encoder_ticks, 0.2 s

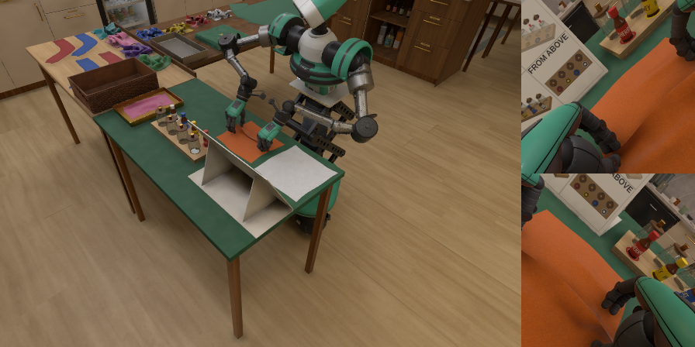R joints 75 50 -88 123 34 -70 72, 464 -91 835, 0 0 -100, 99 16 0, 43, tips 15 18 124, 24 76 125, 6 75 125, -10 41 66, -22 39 60. L joints 41 45 -52 124 25 -80 52, 463 108 834, 0 0 -100, -99 14 0, 4, tips 15 -33 124, 24 -50 125, 6 -54 124, -10 -42 58, -22 -41 52. Torso joints 232. Base. Camera 1266 962 1792, -49 -53 -69, -75 66 2
2902,2621,1047,3447,2436,1247,2868,43,15,18,124,24,76,125,6,75,125,-10,41,66,-22,39,60,2511,2559,1461,3460,2334,1138,2644,4,15,-33,124,24,-50,125,6,-54,124,-10,-42,58,-22,-41,52,232,0,0,2048

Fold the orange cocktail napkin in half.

2898,2622,1043,3445,2431,1251,2869,49,14,13,124,24,76,125,7,78,125,-10,41,66,-21,39,60,2516,2554,1462,3454,2336,1136,2640,31,15,-22,125,25,-68,126,6,-70,126,-10,-40,65,-22,-40,57,232,0,0,2048
